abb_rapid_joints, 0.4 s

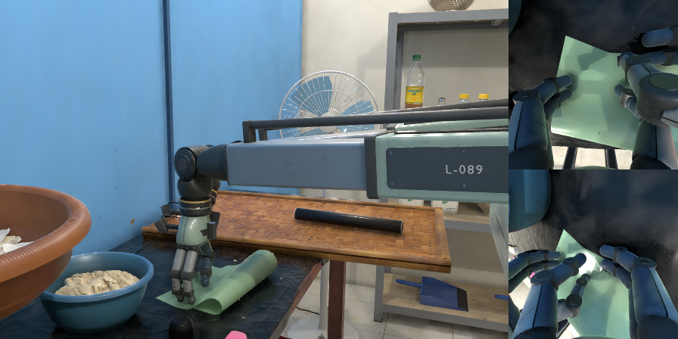R joints -1 82 268 32 -83 69, 731 -27 25, 0 53 -85, 31 -81 -50, 20, tips 0 -19 146, 12 18 146, -12 18 146. L joints -14 85 231 -2 -85 104, 680 25 18, 0 3 -100, 1 -100 -3, 63, tips 0 40 146, 12 -39 147, -12 -40 147. Torso joints 563. Camera 256 807 415, 35 -92 -18, -93 -36 0
T_ROB_R: MoveAbsJ [-1.2,82.5,268.0,32.0,-82.9,69.2], vmax, fine, tool0;
T_ROB_R: g_MoveTo 19.8;
T_ROB_R: Set_thumb [0.0,-18.8,145.5];
T_ROB_R: Set_index [11.5,17.7,146.2];
T_ROB_R: Set_middle [-11.5,18.5,146.2];
T_ROB_L: MoveAbsJ [-13.6,84.7,231.3,-1.5,-85.1,104.3], vmax, fine, tool0;
T_ROB_L: g_MoveTo 62.6;
T_ROB_L: Set_thumb [0.0,40.4,146.1];
T_ROB_L: Set_index [11.5,-38.9,146.7];
T_ROB_L: Set_middle [-11.5,-39.6,147.0];
Set_torso [562.9];

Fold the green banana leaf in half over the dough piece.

T_ROB_R: MoveAbsJ [-0.9,83.0,264.7,32.0,-83.0,70.0], vmax, fine, tool0;
T_ROB_R: g_MoveTo 33.3;
T_ROB_R: Set_thumb [0.0,-18.9,145.9];
T_ROB_R: Set_index [11.5,17.8,146.2];
T_ROB_R: Set_middle [-11.5,45.8,150.7];
T_ROB_L: MoveAbsJ [-13.4,84.1,232.1,-1.2,-84.5,104.1], vmax, fine, tool0;
T_ROB_L: g_MoveTo 61.1;
T_ROB_L: Set_thumb [0.0,39.6,145.3];
T_ROB_L: Set_index [11.5,-39.4,146.1];
T_ROB_L: Set_middle [-11.5,-39.2,147.0];
